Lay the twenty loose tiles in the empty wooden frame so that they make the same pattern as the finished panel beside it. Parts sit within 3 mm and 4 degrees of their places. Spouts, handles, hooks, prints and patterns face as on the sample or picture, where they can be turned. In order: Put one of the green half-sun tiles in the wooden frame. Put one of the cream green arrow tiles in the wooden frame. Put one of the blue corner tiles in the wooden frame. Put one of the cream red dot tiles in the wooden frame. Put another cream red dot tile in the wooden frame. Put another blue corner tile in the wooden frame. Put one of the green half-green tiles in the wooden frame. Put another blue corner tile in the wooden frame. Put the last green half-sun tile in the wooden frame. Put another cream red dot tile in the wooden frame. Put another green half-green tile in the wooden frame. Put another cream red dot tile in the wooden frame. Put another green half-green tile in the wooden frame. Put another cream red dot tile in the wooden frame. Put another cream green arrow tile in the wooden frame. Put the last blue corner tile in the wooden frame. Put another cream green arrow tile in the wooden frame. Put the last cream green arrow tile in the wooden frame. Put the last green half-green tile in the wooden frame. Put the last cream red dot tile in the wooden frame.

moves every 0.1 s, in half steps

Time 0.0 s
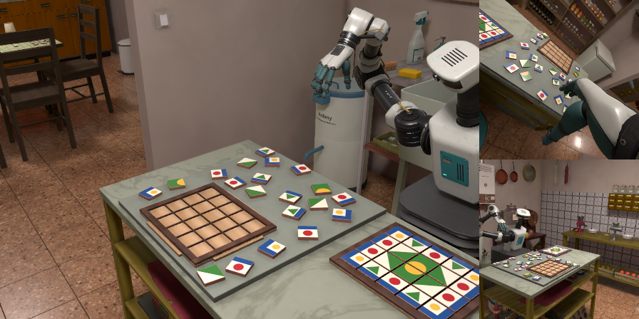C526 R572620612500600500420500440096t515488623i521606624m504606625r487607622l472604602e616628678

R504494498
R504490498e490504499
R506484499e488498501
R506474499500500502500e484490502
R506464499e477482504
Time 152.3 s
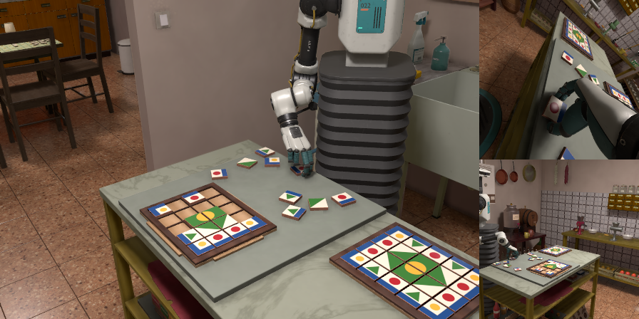C526 R543678591500600500536500407054t515512624i524579626m506582626r490540566l479539560e557637688

Rt500505500i500495500m500495500
Rt500499500i500498500m500495500
Rt500501500i499497500m500499500
Rt500505499i499495499m500498499r500500499l500500499
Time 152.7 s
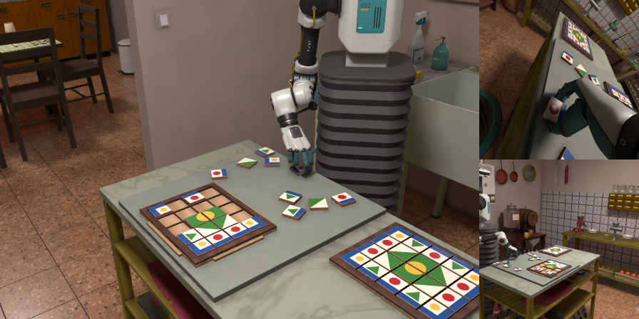C526 R543678591500600500536500407049t515513624i524576626m506578626r490540566l479539560e557637688

Rt500511499i499494499m500497499r500500497l500500497
Rt501512499i500493499m500496499l501500497
R502490498t501512499i500492499m500495499r500500497
R502476498t501512499i499491499r500500497l501501498
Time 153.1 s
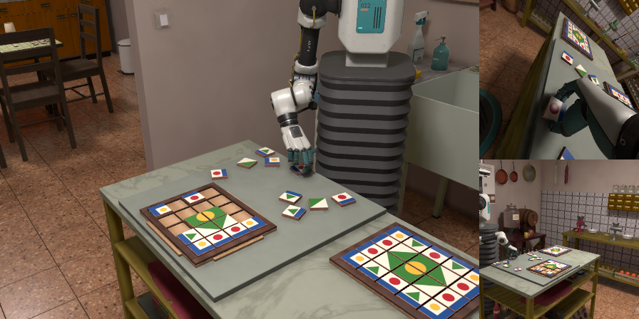C526 R543677591500600500536500407046t515515624i524575626m507576625r490540562l479539557e557637688

R496462496500504500500r500500497l500500498
R487458491500512500500r500500497l500500498
R470460481500522500500r500500497l500500498
R453466471502530500500
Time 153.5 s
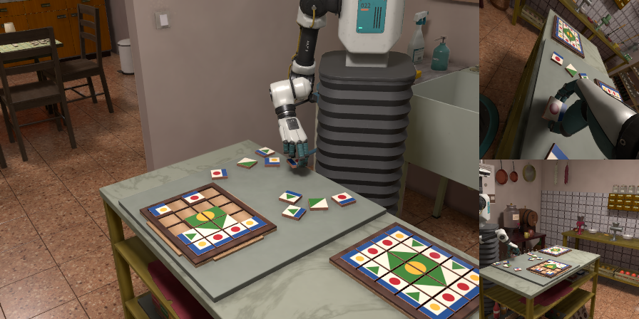C526 R539669589500600500526500403046t515514624i524575626m507576625r490540559l479540554e554637687

R434472461502532500500r500501498l500501498
R419480453500534500500
R407486446500534502500
R402492443500534502500t502513498r499501499l500501499
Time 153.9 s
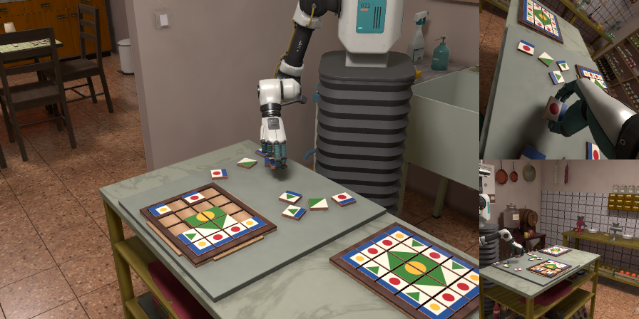C526 R522666580500600500503500400046t515514624i524575626m507576625r490541557l479541552e539635680

R398494441500534502500
R396496440500534500500
R396496440500534500500r500501499
R398498441500534502500
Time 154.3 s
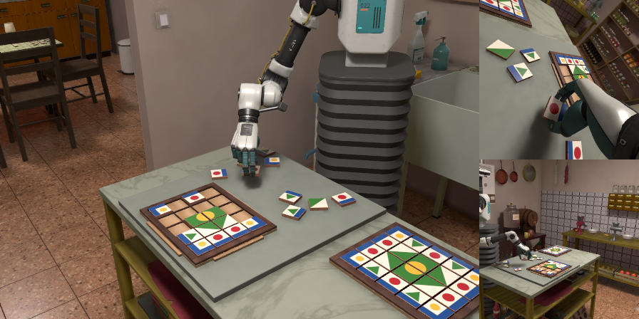C526 R503666570501600501482501402046t515515624i524575626m507576625r490542556l478541551e526632669

R398498441500536502500
R398496441500534502500
R398496441498534502500
R398498441500534502500
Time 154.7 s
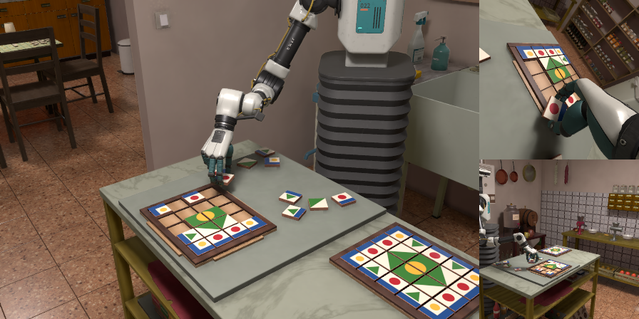C526 R479666556501600500456500410046t515515624i524575626m507576625r490542556l478541551e521629653

R401498445500534502500
R409496448500534502500
R419500453500534502500
R430504458500534502500
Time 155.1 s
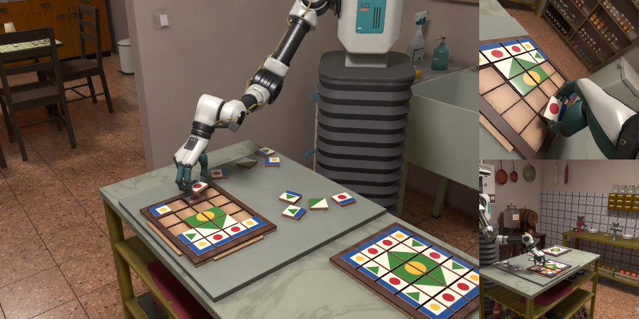C526 R460666546501600500436501423046t515515624i524575626m507576625r490542556l478541551e518622635

R443510466500532502500
R457514473500530502500
R468518480500524502500
R477516485500518502500
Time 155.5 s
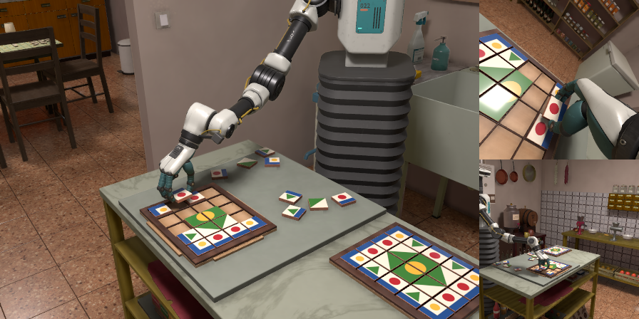C526 R451670541501600500422501437046t515515624i524575626m507576625r490542556l478541551e519615621

R489514491500512502500
R494508495500508502500
R498502498
R500498500500502502500
